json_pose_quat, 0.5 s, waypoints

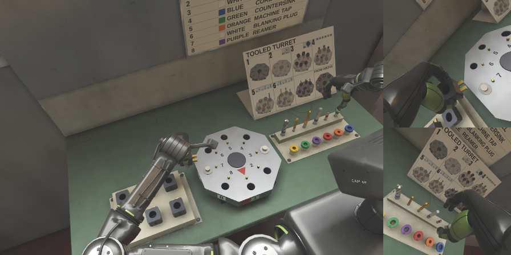R 432 -307 200, 0 0 -100, 100 0 0, 48, tips 15 15 124, 24 78 125, 6 78 125, -10 40 66, -22 39 59. L 453 257 166, 0 0 -100, -97 25 0, 40, tips 14 -19 124, 23 -74 125, 6 -74 125, -10 -43 56, -22 -42 51. Base. Camera -42 339 929, 61 -15 -78, -34 -93 -10
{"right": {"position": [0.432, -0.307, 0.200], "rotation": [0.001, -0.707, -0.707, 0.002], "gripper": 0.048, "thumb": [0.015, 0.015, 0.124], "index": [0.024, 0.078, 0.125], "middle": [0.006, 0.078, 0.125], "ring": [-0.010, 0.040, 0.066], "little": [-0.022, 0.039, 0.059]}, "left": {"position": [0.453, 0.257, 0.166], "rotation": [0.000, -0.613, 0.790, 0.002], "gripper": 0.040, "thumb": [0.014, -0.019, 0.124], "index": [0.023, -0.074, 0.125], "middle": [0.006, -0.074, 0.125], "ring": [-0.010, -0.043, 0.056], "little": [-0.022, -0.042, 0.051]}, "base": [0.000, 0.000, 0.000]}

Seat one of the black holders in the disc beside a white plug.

{"right": {"position": [0.433, -0.308, 0.200], "little": [-0.021, 0.039, 0.059]}, "left": {"position": [0.497, 0.160, 0.155], "rotation": [-0.001, -0.379, 0.925, 0.000], "gripper": 0.026, "thumb": [0.016, -0.047, 0.116], "index": [0.022, -0.059, 0.122], "middle": [0.005, -0.060, 0.121], "little": [-0.021, -0.041, 0.051]}}
